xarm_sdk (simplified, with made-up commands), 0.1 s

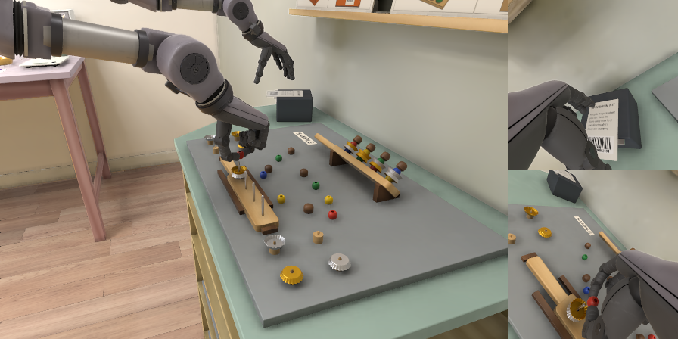R 342 -399 70, 0 -1 -100, 98 20 0, 4, tips 15 32 108, 22 56 110, 5 45 65, -12 42 58, -28 39 52. L 622 -25 130, 0 0 -100, -100 0 0, 96, tips 15 12 123, 26 -105 124, 5 -106 125, -16 -106 122, -40 -102 103. Base. Camera 97 -961 351, 39 81 -45, 90 -44 -2
right.set_servo_cartesian([342.3, -399.2, 69.9, 179.9, 0.3, 101.7])
right.set_gripper_position(31)
right.move_thumb(15.2, 31.6, 107.9)
right.move_index(21.6, 55.7, 109.7)
right.move_middle(5.0, 44.7, 64.7)
right.move_ring(-11.6, 41.7, 58.0)
right.move_little(-27.6, 39.4, 52.0)
left.set_servo_cartesian([621.7, -25.1, 129.9, 179.9, 0.0, -90.0])
left.set_gripper_position(850)
left.move_thumb(15.0, 12.0, 123.1)
left.move_index(25.9, -105.4, 124.4)
left.move_middle(5.0, -106.2, 125.3)
left.move_ring(-16.1, -106.3, 121.7)
left.move_little(-39.7, -102.0, 103.2)
base.move(0.0, 0.0, 0.0)

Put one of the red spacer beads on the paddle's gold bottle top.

right.set_servo_cartesian([338.0, -394.8, 66.6, 179.9, 0.1, 101.9])
right.set_gripper_position(0)
right.move_thumb(16.1, 35.7, 106.4)
right.move_index(21.7, 51.9, 107.6)
right.move_middle(5.0, 44.9, 64.6)
right.move_ring(-11.5, 41.8, 57.8)
right.move_little(-27.3, 39.1, 52.2)
left.set_servo_cartesian([622.5, -25.4, 130.3, 180.0, 0.0, -90.0])
base.move(0.1, 0.1, 0.0)
